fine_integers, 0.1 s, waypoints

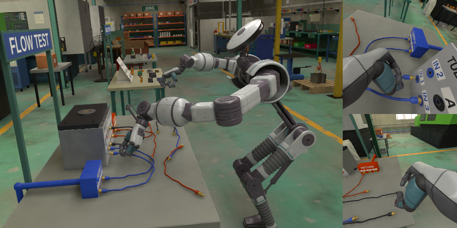R 600 -405 199, 23 50 -84, 91 -42 0, 10, tips 24 37 133, 26 80 135, 9 54 93. L 900 400 52, 69 -6 -72, 22 -93 29, 0, tips 24 -47 134, 28 -66 136, 9 -56 79. Base. Camera 756 1872 667, -7 -96 -28, -99 9 -5
60008,-40465,19940,-23106,-14839,-6859,962,2418,3698,13339,2599,7956,13518,884,5444,9345,90003,39963,5178,27018,4682,10737,0,2401,-4672,13426,2752,-6571,13645,898,-5570,7852,0,0,0

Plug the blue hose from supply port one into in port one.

60006,-40485,19975,-23089,-14688,-6911,1012,2426,3680,13282,2582,7943,13518,882,5473,9407,91378,39635,5178,27004,4567,10740,82,2647,-6315,12483,3098,-4971,12595,898,-5573,7843,30,5,-8
